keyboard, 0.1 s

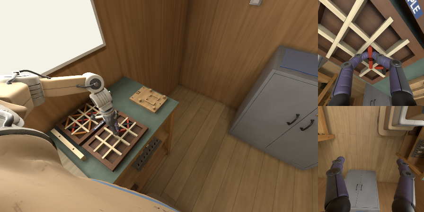R 450 348 -61, 0 100 0, -85 0 52, 126, tips 0 -74 146, 0 74 147. L -221 650 397, 7 100 -5, -20 6 98, 3, tips 0 8 145, 0 -11 146. Base. Head 31 49. Camera 692, 0 75 66, 100 0 0

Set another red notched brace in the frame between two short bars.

L> d1 f1 j1 x3
